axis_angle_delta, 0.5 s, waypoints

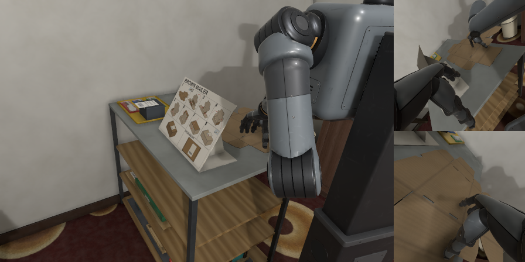R 603 -96 837, -3 -12 -99, 96 28 -6, 74, tips 17 -13 122, 30 112 121, 6 44 75, -13 40 67. L 285 101 992, 0 0 -100, -100 0 0, 96, tips 17 13 122, 29 -106 123, 6 -107 125, -18 -107 121. Base. Camera -468 567 1447, 85 -26 -46, -27 -96 5

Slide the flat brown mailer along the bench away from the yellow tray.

right position: -6.8 -1.9 -0.4; rotation: -0.43 0.90 0.12 2.0; gripper: 5.8; thumb: 0.0 0.0 0.0; index: -0.1 -1.2 0.3; middle: 0.0 0.0 0.0; ring: 0.0 0.0 0.0
left position: 0.1 0.0 0.0
base: 0.0 0.0 0.0
